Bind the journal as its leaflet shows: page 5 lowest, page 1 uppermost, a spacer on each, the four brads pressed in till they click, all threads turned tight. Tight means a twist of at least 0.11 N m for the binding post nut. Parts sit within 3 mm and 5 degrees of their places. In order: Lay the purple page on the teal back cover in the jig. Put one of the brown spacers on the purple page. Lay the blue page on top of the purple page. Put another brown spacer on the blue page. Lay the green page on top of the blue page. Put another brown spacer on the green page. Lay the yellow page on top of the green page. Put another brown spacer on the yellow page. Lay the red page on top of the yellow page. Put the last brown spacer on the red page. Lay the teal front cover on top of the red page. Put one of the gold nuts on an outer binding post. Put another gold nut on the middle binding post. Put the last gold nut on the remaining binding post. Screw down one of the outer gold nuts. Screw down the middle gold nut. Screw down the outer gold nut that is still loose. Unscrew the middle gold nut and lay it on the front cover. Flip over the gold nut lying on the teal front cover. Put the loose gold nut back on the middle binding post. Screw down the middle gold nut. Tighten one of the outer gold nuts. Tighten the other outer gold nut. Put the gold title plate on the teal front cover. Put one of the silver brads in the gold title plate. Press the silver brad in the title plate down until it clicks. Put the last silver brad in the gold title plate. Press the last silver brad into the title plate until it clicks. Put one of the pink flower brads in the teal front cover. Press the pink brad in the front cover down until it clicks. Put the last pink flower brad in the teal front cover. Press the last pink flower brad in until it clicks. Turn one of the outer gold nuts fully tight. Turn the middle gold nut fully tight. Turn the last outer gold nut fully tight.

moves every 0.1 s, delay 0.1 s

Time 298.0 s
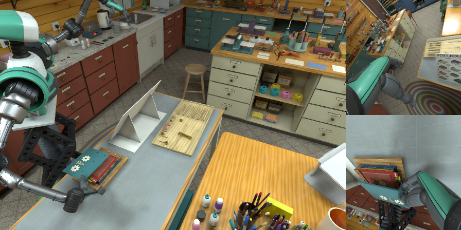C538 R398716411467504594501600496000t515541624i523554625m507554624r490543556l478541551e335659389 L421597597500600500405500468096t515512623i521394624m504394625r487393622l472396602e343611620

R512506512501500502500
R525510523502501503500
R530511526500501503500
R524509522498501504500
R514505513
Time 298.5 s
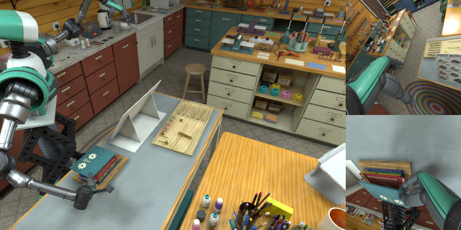C538 R406719418468502595498600498000t515541624i523554625m507554624r490543556l478541551e342661390 L421597597500600500405500468096t515512623i521394624m504394625r487393622l472396602e343611620

hold
hold
hold
hold
hold
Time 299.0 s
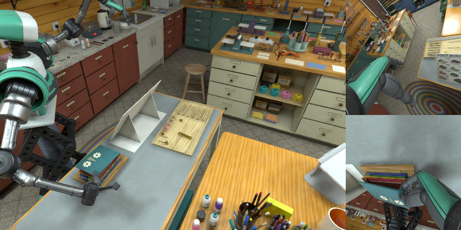C538 R409720421468503595496600495000t516541624i523554625m507554624r490543556l478541551e346662390 L420597597500600500405500468096t515512623i521394624m504394625r487393622l472396602e343611620

R499501503
R499502503500500500500
R499502504499500500500
R499502504498500500500
R499502504498500501500
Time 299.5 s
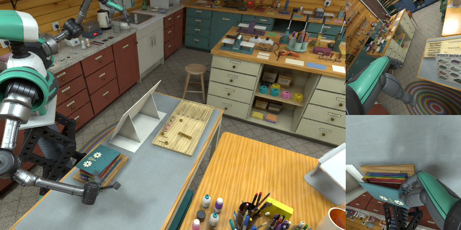C538 R409720421468504595496600494000t515541624i523554625m507554624r490543556l478541551e346662390 L420597598500600500405500468096t515512623i521394624m504394625r487393622l472396602e343611620

R500502504498500501500
R500501505498500502500
R500500504498500502500t506545469
R499500504497500502500
R499500503497500502500
